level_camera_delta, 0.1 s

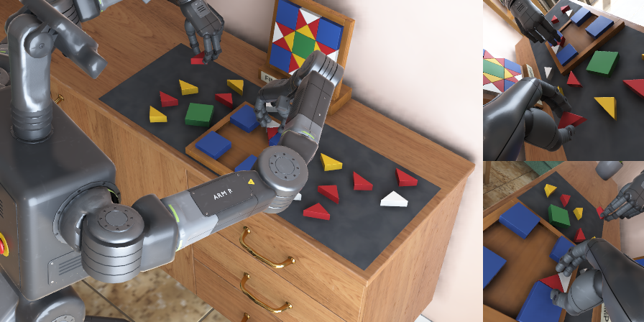R 66 1242 1315, 0 100 0, -77 0 64, 27, tips 15 26 124, 24 68 125, 6 68 125, -10 42 59, -22 41 54. L -101 1220 1538, 0 100 0, -72 0 70, 19, tips 15 -30 124, 24 -65 125, 7 -64 125, -10 -41 60, -22 -40 55. Camera 1292, 0 72 69, 100 0 0

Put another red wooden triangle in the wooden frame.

R501484490500491500505t500497500i500503500m500503500r500499504l500500502 L530497452500498500485t500497499i500501500m500502499r500500500l500499499
